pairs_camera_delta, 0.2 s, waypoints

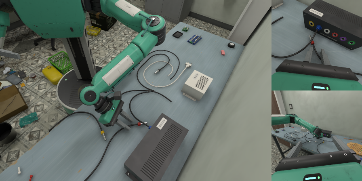R -450 -88 496, 98 20 -2, -15 65 -74, 110. L -30 140 619, 68 61 41, -32 75 -59, 28. Camera 602, 3 -60 -80

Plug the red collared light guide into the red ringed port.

R: position x=+0 y=+0 z=+0 rotation rx=+0.0 ry=+0.1 rz=+0.0 | L: position x=+2 y=+3 z=+4 rotation rx=+0.1 ry=+0.3 rz=+0.1
